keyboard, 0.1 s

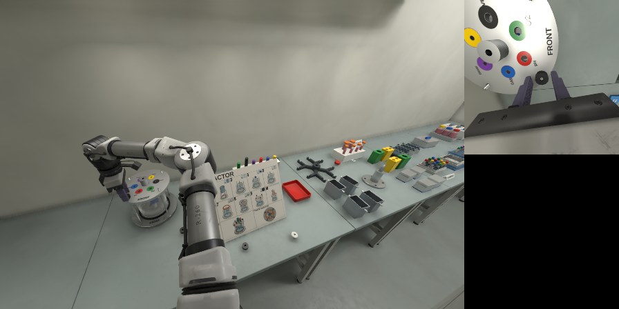R -435 488 433, 0 100 0, 45 0 -89, 38. Base. Camera 697, 0 56 83, 100 0 0

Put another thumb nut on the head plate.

> d10 r14 s2 q1 z5
